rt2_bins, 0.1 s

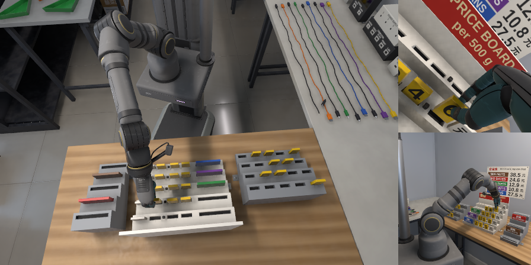R 621 196 984, 9 4 -100, 93 35 10, 0, tips 13 30 104, 14 47 105, 5 38 53. Base. Camera 683 362 1625, -43 -14 -89, -29 96 -1

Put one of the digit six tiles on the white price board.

0 128 129 126 128 128 128 255 128 128 128 128 128 128 128 128 128 128 128 128
